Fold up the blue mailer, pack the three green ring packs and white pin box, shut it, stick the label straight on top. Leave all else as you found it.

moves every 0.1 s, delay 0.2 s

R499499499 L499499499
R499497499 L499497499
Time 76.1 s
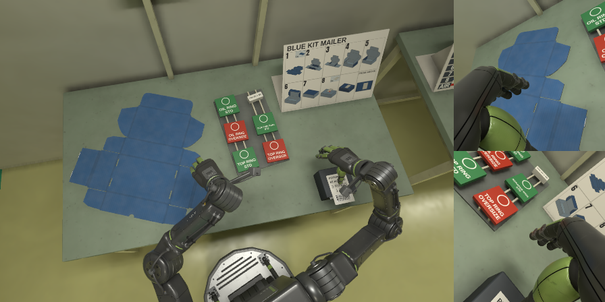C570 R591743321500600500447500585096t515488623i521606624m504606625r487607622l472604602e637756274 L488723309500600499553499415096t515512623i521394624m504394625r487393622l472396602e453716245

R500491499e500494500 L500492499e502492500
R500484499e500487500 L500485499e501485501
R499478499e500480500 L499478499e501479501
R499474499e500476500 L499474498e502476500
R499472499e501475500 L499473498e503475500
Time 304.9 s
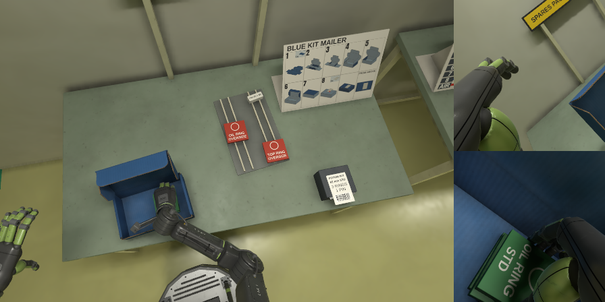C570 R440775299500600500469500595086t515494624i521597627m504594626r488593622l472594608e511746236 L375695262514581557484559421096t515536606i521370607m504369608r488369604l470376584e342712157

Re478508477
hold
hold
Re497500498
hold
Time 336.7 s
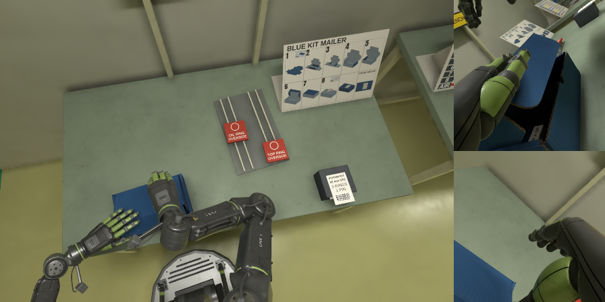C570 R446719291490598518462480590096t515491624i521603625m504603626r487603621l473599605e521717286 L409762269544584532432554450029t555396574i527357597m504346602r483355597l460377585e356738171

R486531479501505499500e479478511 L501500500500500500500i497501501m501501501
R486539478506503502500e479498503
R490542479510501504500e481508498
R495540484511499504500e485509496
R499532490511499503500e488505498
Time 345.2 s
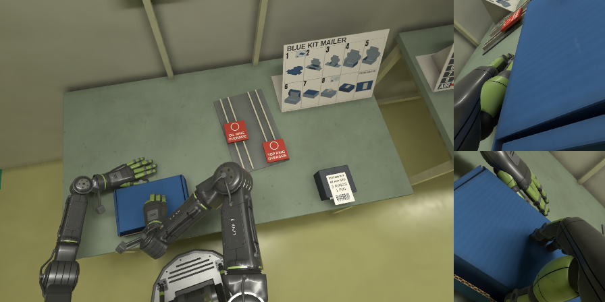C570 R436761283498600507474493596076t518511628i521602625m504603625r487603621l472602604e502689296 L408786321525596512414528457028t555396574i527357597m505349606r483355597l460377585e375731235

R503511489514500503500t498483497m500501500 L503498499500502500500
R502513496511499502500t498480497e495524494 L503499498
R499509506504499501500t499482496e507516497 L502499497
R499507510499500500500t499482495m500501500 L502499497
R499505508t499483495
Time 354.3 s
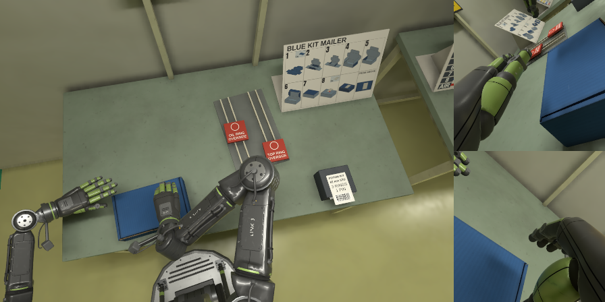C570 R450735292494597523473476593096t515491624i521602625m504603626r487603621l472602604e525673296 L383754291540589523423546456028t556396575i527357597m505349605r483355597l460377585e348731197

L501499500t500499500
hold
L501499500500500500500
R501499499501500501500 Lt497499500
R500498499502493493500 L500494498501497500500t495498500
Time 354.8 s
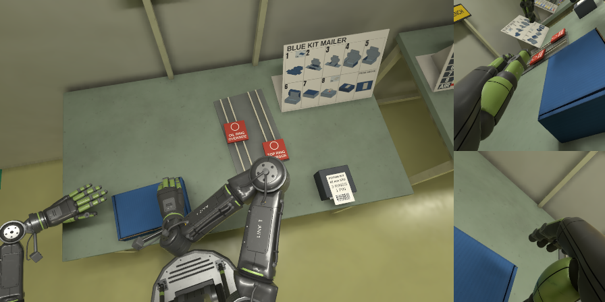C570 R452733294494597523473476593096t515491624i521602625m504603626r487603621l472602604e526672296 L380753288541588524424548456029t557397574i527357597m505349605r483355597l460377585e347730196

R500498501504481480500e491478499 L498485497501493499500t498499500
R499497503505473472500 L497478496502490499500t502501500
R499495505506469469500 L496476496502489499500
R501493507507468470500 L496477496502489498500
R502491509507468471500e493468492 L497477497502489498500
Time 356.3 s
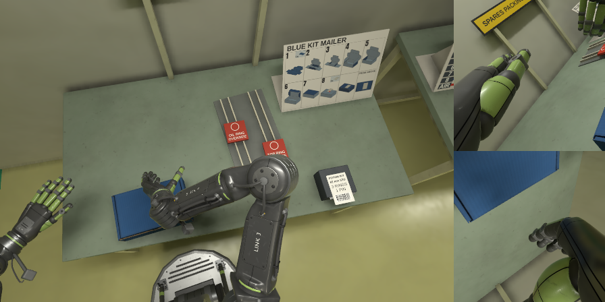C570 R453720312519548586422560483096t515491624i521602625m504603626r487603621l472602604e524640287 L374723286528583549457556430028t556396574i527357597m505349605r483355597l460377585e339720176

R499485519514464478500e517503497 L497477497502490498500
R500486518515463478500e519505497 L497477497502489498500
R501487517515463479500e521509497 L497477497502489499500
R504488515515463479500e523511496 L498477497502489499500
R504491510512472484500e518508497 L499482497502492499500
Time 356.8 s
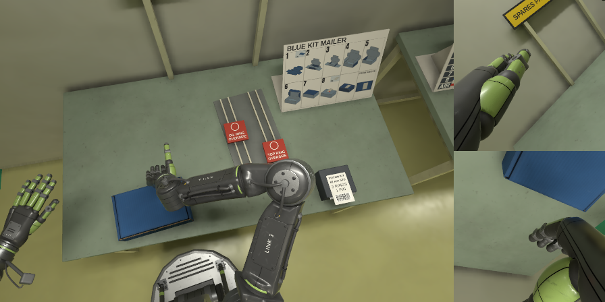C570 R450711324467526591481592466096t515491624i521602625m504603626r487603621l472602604e536644285 L370709285518580557475560424028t556396574i527357597m505349605r483355597l460377585e337716173

R502496503506486493500 L500491498501496500500
R500498500502496498500 L500497499
hold
hold
hold
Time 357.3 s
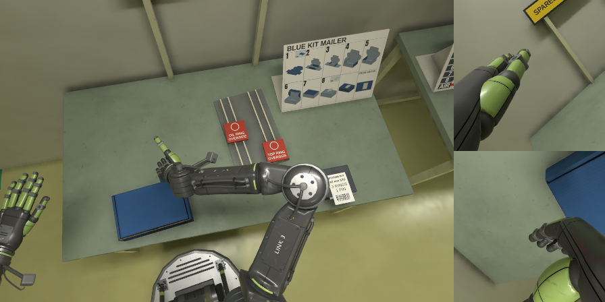C570 R449708327443523579507597477096t515491624i521602625m504603626r487603621l472602604e540646284 L370703284513579560483562423028t556396574i527357597m505349605r483355597l460377585e337717174

R502499499
R503499498 L502499499
hold
hold
hold
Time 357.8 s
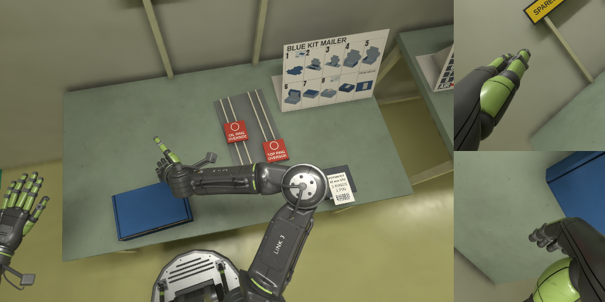C570 R450708327443523579508597477096t515491624i521602625m504603626r487603621l472602604e541646284 L370704284513579560483562423028t556396574i527357597m505349605r483355597l460377585e337717174

B500498497
B501493488
B501486475
B502478462
B502471451
L505498500 B503465441
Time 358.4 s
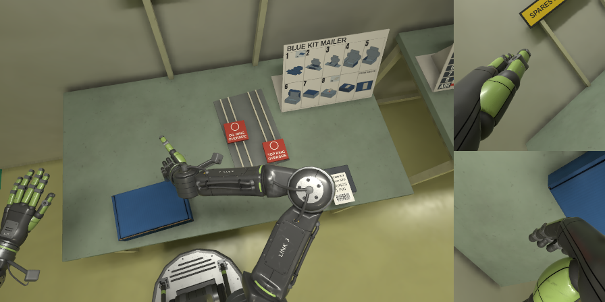C570 R459708329447524582507597476096t515491624i521602625m504603626r487603621l472602604e552646280 L377704290517579560479562424028t556396574i527357597m505349605r483355597l460377585e341717185

B503461433
B502458428
B502456426
B502456426
B502458427
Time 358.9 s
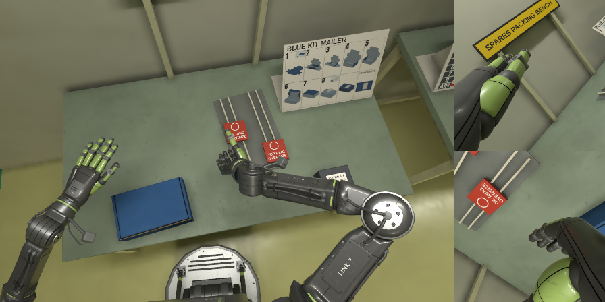C570 R507709332466524591501597475096t515491624i521602625m504603626r487603621l472602604e584646266 L418704312529579555463562430028t556396574i527357597m505349605r483355597l460377585e358717214

B502460432
B503464438
B502469447
B502476458
B502483470
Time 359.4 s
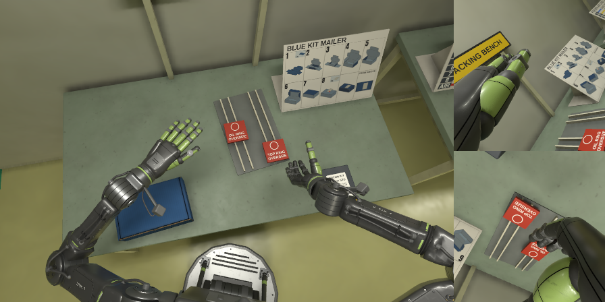C570 R568708319492523597494597476096t515491624i521602625m504603626r487603621l472602604e624646233 L477703325542579545445562443028t556396574i527357597m505349605r483355597l460377585e393717250

B501491484
hold
hold
hold
hold
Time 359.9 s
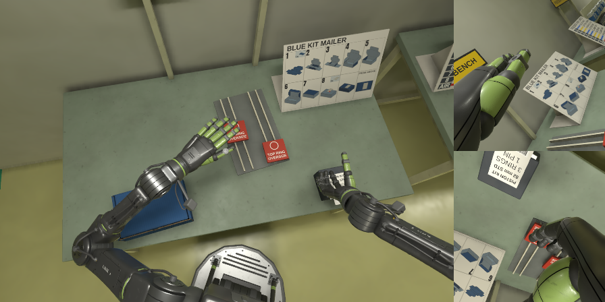C570 R582708313500523597492597477096t515491624i521602625m504603626r487603621l472602604e631646226 L493704326546579541441562448028t556396574i527357597m505349605r483355597l460377585e401716255

hold
hold
hold
hold
hold
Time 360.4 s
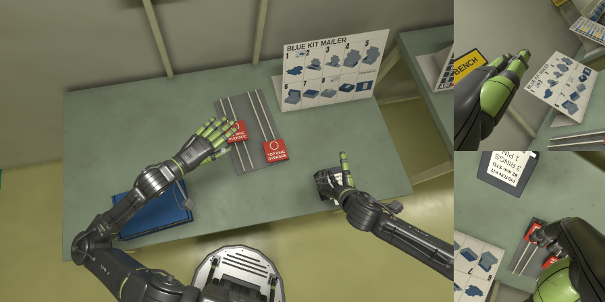C570 R582708314500523597492597477096t515491624i521602625m504603626r487603621l472602604e631646226 L492704326546579541441562448028t556396574i527357597m505349605r483355597l460377585e401717256

R514505481500497499500t500514501i500488501m500490500r500489500l500495502e516513479
R529511462499495498500t500515501i500487501m500489500r500487500l500494503e531528455
R536514454499494498500t500513500i500489500m500489500r500488500l500496502e533538442
R535514455499494498500t500511500i500491500m500489500r500488500l500499501e526540438
R534514456499494497500t499513500i500491500m500488500r500488500l501493503e517539435
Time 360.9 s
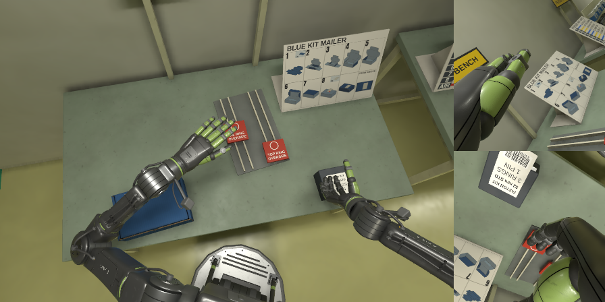C570 R589712304496524597495597475073t515504625i521591626m504593626r487592621l472597606e641656209 L492704326546579541441562448029t556396574i527357597m505349605r483355597l460377585e401717255

R532514457499494497500t500513500i500490500m500488500r500488500l501492503
R531518459499494497500t500510500i500490500m500488500r500489500l500489502
R529523462499494497500t500499500i500500499m500499500r500496500l500486501
R523534472498495498500t500507499i500496499m500497499r500496500l500486500
R516544484497496498500t500500499r500498500l500494500
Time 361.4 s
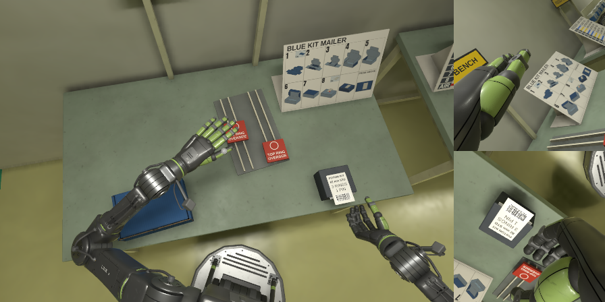C570 R606720283486526596502596474042t515520625i521577626m504577626r487575622l473587609e645672180 L492703326546579541441562448029t556396574i527357597m505349605r483355597l460377585e401717256

R508551496496498498500t501509498i500492499m500495499l500496500
R501554504496499499500t500500501i500497500m500496500e506498528 Le500499500
R497554508497500500500t500504500m500499500
R496552508497500500500t500511498i500495500m500497500
R497531505t500498500i500499500m500499500
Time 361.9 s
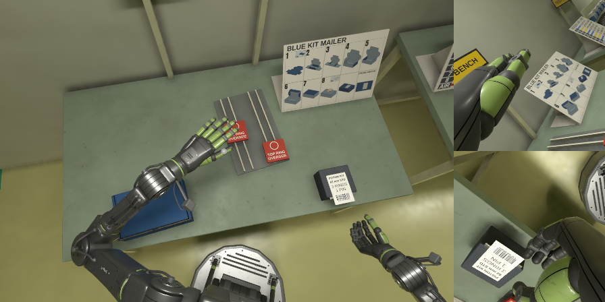C570 R613747276481532593507595469032t515524624i521571625m504572625r487571622l472574610e645679179 L492703326546579541441562448029t556396574i527357597m505349605r483355597l460377585e401716256

hold
hold
hold
hold
hold
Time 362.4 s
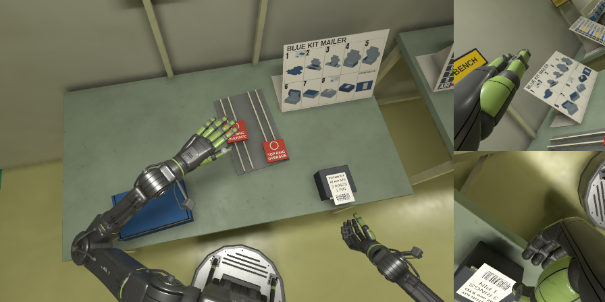C570 R612758278481534592507594467032t515524624i521570625m504571625r487571622l473574610e646680185 L492704326546579541441562448029t556396574i527357597m505348605r483355597l460377585e401716256

R499500501
hold
hold
hold
R498506509507501501500
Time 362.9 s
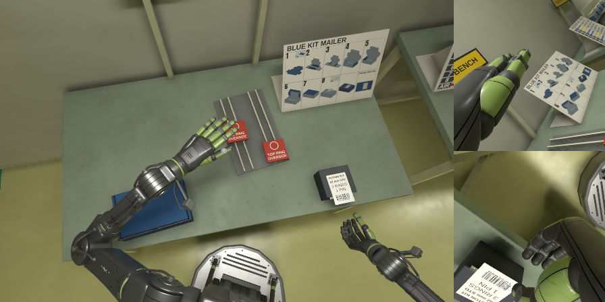C570 R612758278481534592507594467032t515523624i521570625m504571625r487571622l473574610e646680186 L492704326546579541441562448029t556396574i527357597m505348605r483355597l460377585e401716256

R495513520515501503500
R492517523518500504500
R492516523517500504500
R492513524514500503500
R493507524510500502500
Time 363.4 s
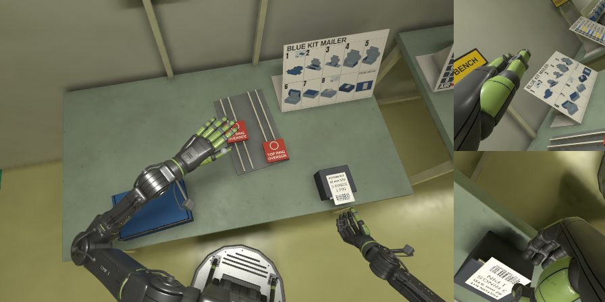C570 R611763287482513597503599487033t515523624i521570625m504571625r487571622l473574610e645690192 L492704326546579541441562448029t556396574i527357597m505348605r483355597l460377585e401716256

R495503515506500501500
R498500505
hold
hold
hold
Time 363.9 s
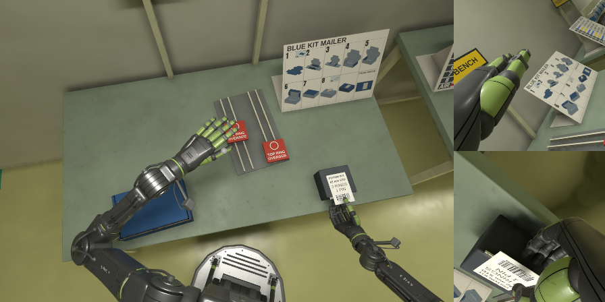C570 R608766296482500598500600500033t515523624i521570625m504571625r487571622l473574610e643698195 L492704326546579541441562448029t556396574i527357597m505348604r483355597l460377585e401716256

hold
Rt500504500i500497500m500496500r500495500l500496500
hold
R500499499t500504500i500497500m500496500r500495500l500496500
Rt500504500i500497500m500496500r500495500l500495500 Lm500497497
Ri500497500m500496500r500495500l500495500
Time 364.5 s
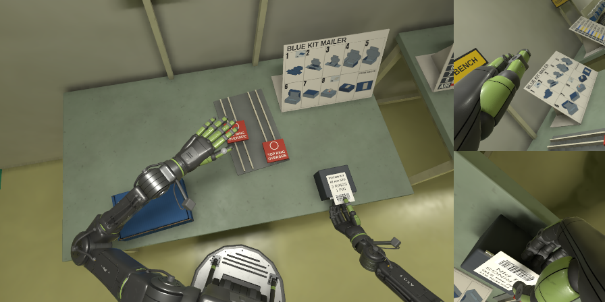C570 R608766296482500598500600500025t515527624i521568625m504567625r487566622l472570610e643698195 L492704326546579541441562448029t556396574i527357597m505348604r483355597l460377585e401716256

Rt500504500i500497500m500496500r500495500l500494500
Rt499504500i500497500m500496500r500495500l500494500
Ri500497500m500496500r500495500l500494500
Rt500504500i500496500m500496500r500495500l500494500
Rt500504500i500496500m500496500r500495500l500494500
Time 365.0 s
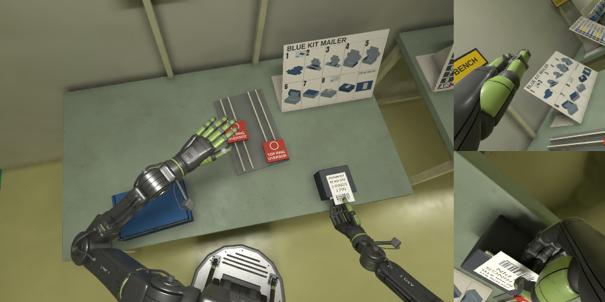C570 R608766296482500598500600500014t515532624i521563625m504560625r487558622l472560610e643698195 L492704326546579541441562448030t556396574i527357597m505346601r483355597l460377585e401716256

Rt500504500i500496500m500496500r500495500l500494499
Rt500504500i500496500m500496500r500496500
Rt500504500i500496500m500496500
Rt500504500i500496500m500495500
Rt500504500i500496500
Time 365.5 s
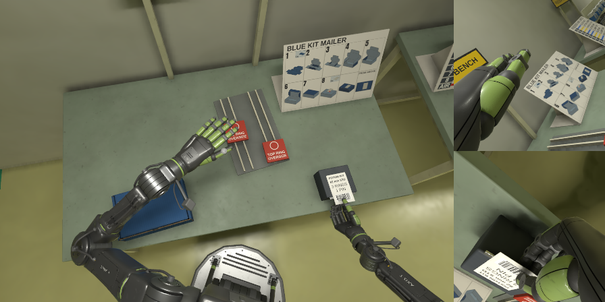C570 R608766296482500598500600500002t515538624i521557625m504554625r487552622l472553609e643698195 L492704326546579541441562448030t556396574i527357597m505346601r483355597l460377585e401716256

Rt500504500i500496500
Rt500503499i500499500m500499500r500497500l500497500
Rt501509497i500497499m500498499
Rt501514494i500495497m501496497
Rt501515494i499492496m501495497
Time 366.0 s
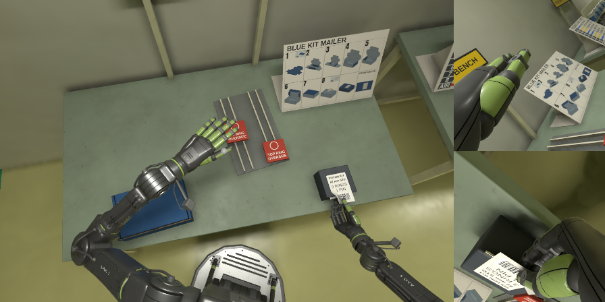C570 R608766296482500598500600500000t515540625i521554626m504552626r487550622l472551609e643698195 L492704326546579541441562448030t556396574i527357597m505346601r483355597l460377585e401716256

Rt501515494m501494497r500499500
Ri499491497m500494498
Rr500499500
R500499498
Rt501515494i500491496
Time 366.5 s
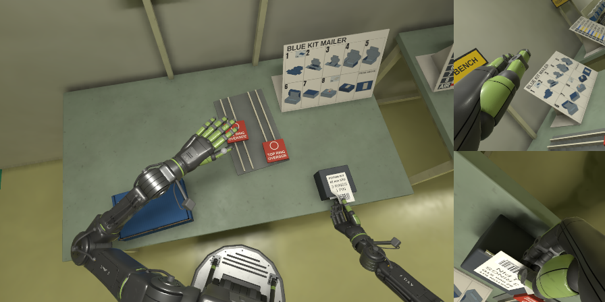C570 R608766296482500598500600500000t515543624i520553625m504551625r487548622l472550609e643698195 L492704326546579541441562448030t556396574i527357597m505346601r483355597l460377585e401716256

Rt501516494i500490496l501499500
hold
Rt501516493
R501499498t501517493i498489496
R501496497498500500500t501518492i498488495
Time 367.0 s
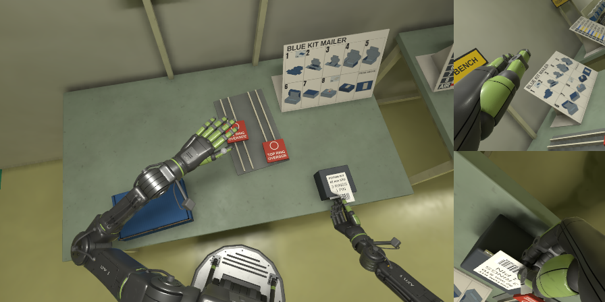C570 R608765296482500598500600500000t516543624i522554625m504549625r487547622l473549609e643698195 L492704326546579541441562448030t556396574i527357597m505346601r483355597l460377585e401716256

R502493495495500499500i498487494m501495497
R502491494494500499500
R501489494495500499500i499488495
R501485490494500498500
R503481485493500498500
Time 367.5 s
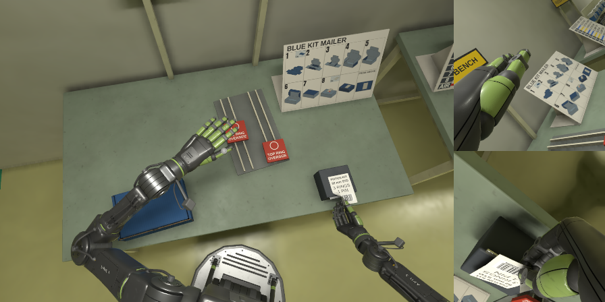C570 R609763294482508598501600492000t515544623i520553625m504550625r487547622l473549609e645691195 L492704326546579541441562448030t556396574i527357597m505346601r483355597l460377585e401716256

R503478483492500499500
R504477481493500499500
R505470477496500499500
R506463473
R505458474499500499500
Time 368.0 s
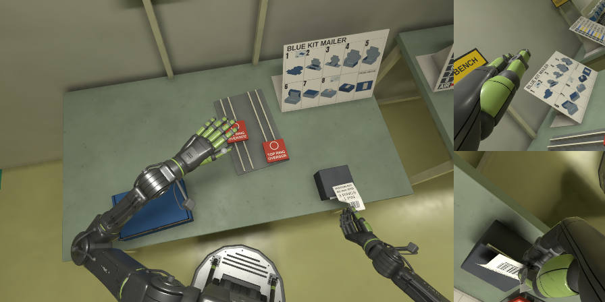C570 R611751284482521596504598480000t515544623i520553625m504550625r487547622l473549609e646680185 L492704326546579541441562448030t556396574i527357597m505346601r483355597l460377585e401716256

R504454478498501499500
R501451488497501500500
R496451498497501500500
R487459513498502500500
R478468527499504501500
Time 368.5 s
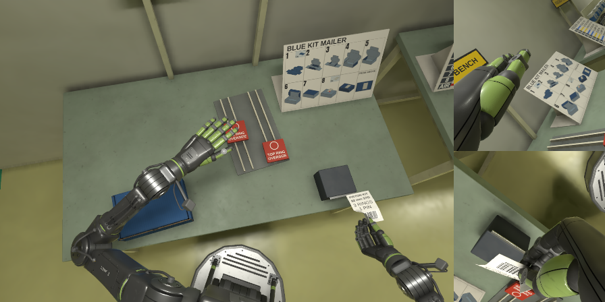C570 R612730274483525595504597476000t515544623i520553625m504550625r487547622l473549609e643679167 L492703325546579541441562448030t556396574i527357597m505346601r483355597l460377585e401716256

R472477536500505502500
R470483539501505502500
R469486538501505502500
R469485537502505502500
R470485537502505502500
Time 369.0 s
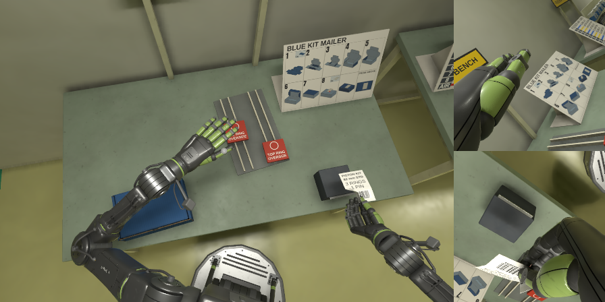C570 R598716292490526596499597474000t515544623i520553625m504550625r487547622l473549609e646670196 L492704326546579541441562448030t556396574i527357597m505346601r483355597l460377585e401716256

R470486537501505502500
R470486537501505502500t501516493i500487494
R471487534502504502500
R482491520
R494496505500501501500
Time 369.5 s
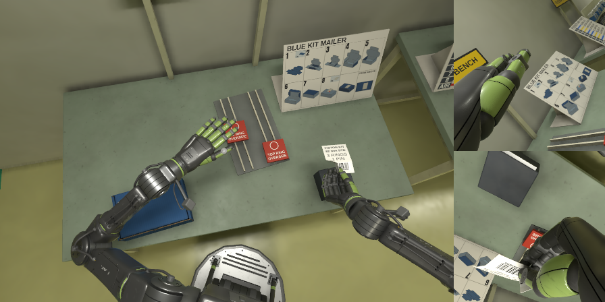C570 R582709313498523597493597477000t516544623i521553625m504549625r487547622l473549609e637663225 L492704326546579541441562448030t556396574i527357597m505346601r483355597l460377585e401716256

R501498498
R502499497501500500500
hold
hold
R500499500
